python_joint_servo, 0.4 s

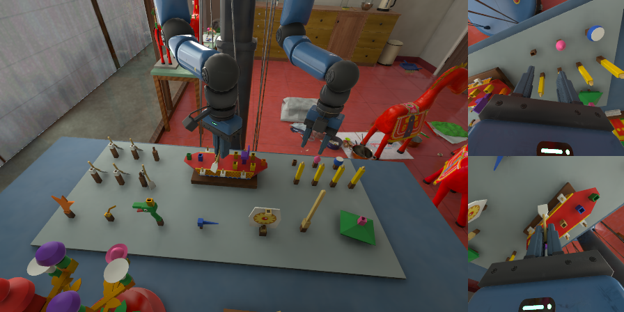R joints -31 10 88 0 -99 -113, 435 2 159, -1 0 -100, -59 -81 0, 11. L joints 17 -15 109 3 -92 -47, 344 285 128, 6 -4 -100, 50 87 -1, 46. Torso joints 841. Base. Camera 869 53 560, -72 -3 -69, -7 100 4
right.servo_j([-0.546, 0.171, 1.544, 0.008, -1.721, -1.969])
right.gripper.move(0.011)
left.servo_j([0.304, -0.257, 1.901, 0.058, -1.602, -0.820])
left.gripper.move(0.046)
torso.move(0.841)
base.move(0.000, 0.000, 0.000)

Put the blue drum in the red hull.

right.servo_j([-0.658, 0.271, 1.343, 0.003, -1.616, -2.411])
right.gripper.move(0.008)
left.servo_j([0.607, -0.213, 1.786, 0.053, -1.510, -0.674])
